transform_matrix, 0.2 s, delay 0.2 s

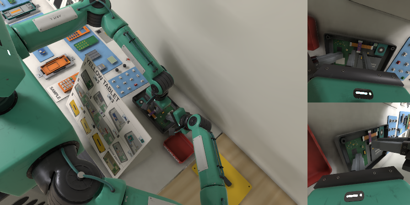R 539 -175 20, -1 66 -75, 0 75 66, 0. L 511 -108 46, 0 0 -100, 0 100 0, 23. Base. Camera 114 -390 948, 40 30 -87, 74 -66 11
right matrix: -1.000 0.002 -0.005 0.539 -0.002 0.754 0.657 -0.175 0.005 0.657 -0.754 0.020; gripper: 0.000
left matrix: -1.000 0.000 -0.004 0.511 0.000 1.000 0.000 -0.108 0.004 0.000 -1.000 0.046; gripper: 0.023
base: 0.000 0.000 0.000

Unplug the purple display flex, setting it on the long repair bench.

right matrix: -1.000 0.007 -0.009 0.539 0.000 0.768 0.641 -0.177 0.011 0.641 -0.768 0.007
left matrix: -1.000 0.001 -0.005 0.511 0.001 1.000 0.001 -0.109 0.005 0.001 -1.000 0.026
base: 0.000 0.000 0.001
